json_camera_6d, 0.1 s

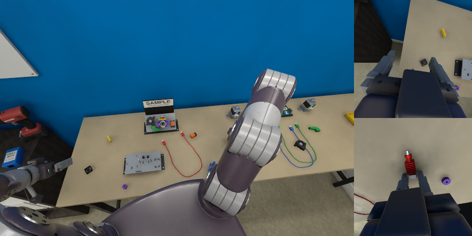R 308 140 844, 0 61 79, 100 1 -1, 29. L -513 194 657, -4 -2 100, 99 -12 4, 94. Base. Camera 773, 0 -61 -79
{"right": {"position": [0.308, 0.140, 0.844], "rotation": [0.010, -0.792, 0.610, 1.000, 0.007, -0.007], "gripper": 0.029}, "left": {"position": [-0.513, 0.194, 0.657], "rotation": [-0.117, -0.993, -0.021, 0.992, -0.118, 0.038], "gripper": 0.094}, "base": [0.000, 0.000, 0.000]}

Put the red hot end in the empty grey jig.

{"right": {"position": [0.309, 0.139, 0.845], "rotation": [0.010, -0.792, 0.610, 1.000, 0.007, -0.006], "gripper": 0.000}, "left": {"position": [-0.513, 0.194, 0.657], "rotation": [-0.117, -0.993, -0.020, 0.992, -0.118, 0.038], "gripper": 0.094}, "base": [0.000, 0.000, 0.000]}
